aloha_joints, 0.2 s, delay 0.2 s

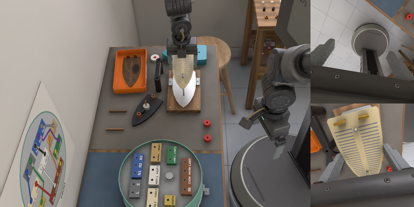R joints 100 41 -118 121 -68 -4 96, 437 -282 913, 0 0 -100, -94 33 0, 83. L joints 140 19 -138 144 -39 10 -161, 347 201 1052, 0 0 -100, 0 -100 0, 110. Torso joints 762. Base. Camera 712 675 1930, -9 -62 -78, -96 27 -10
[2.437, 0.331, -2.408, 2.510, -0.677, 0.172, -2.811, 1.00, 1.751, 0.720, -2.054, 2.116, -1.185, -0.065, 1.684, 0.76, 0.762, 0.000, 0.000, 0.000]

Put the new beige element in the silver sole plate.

[2.440, 0.332, -2.407, 2.510, -0.677, 0.175, -2.811, 1.00, 1.661, 0.707, -2.077, 2.059, -1.135, -0.141, 1.637, 0.62, 0.761, 0.000, 0.000, 0.000]
